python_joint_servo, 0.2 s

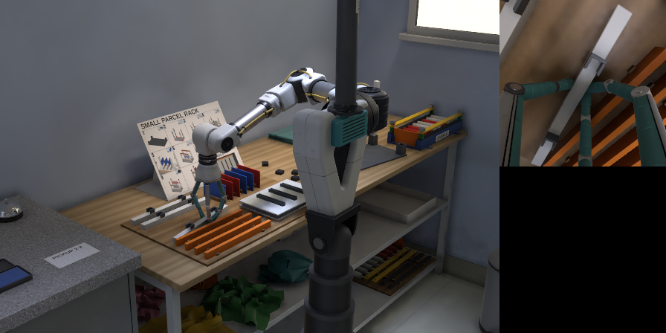R joints 91 31 -112 111 81 -69 -106, 523 -63 21, 0 1 -100, -99 -14 0, 12, tips 0 -21 199, 8 6 197, -1 6 198. Torso joints 369. Base. Camera -827 1324 945, 60 -71 -36, -76 -64 0
arm.servo_j([1.590, 0.542, -1.954, 1.937, 1.411, -1.210, -1.854])
arm.gripper.move(0.012)
arm.move_thumb(0.000, -0.021, 0.199)
arm.move_index(0.008, 0.006, 0.197)
arm.move_middle(-0.001, 0.006, 0.198)
torso.move(0.369)
base.move(0.000, 0.000, 0.000)

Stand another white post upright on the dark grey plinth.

arm.servo_j([1.594, 0.540, -1.947, 1.929, 1.422, -1.215, -1.846])
arm.gripper.move(0.011)
arm.move_thumb(0.000, 0.002, 0.191)
arm.move_index(-0.007, -0.006, 0.190)
arm.move_middle(0.019, -0.014, 0.185)
